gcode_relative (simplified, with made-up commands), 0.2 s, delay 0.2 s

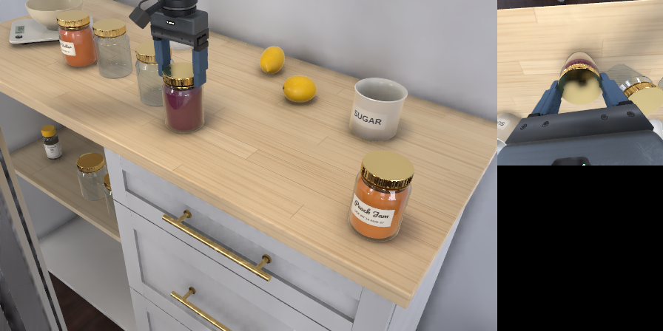R 687 -465 113, 0 0 -100, 71 70 0, 72. Camera -153 -339 524, 76 -24 -60, -28 -96 3

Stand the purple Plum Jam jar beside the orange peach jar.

G91 G1 X0.0 Y-0.1 Z12.9 A0.0 B0.0 C0.0 S61.9
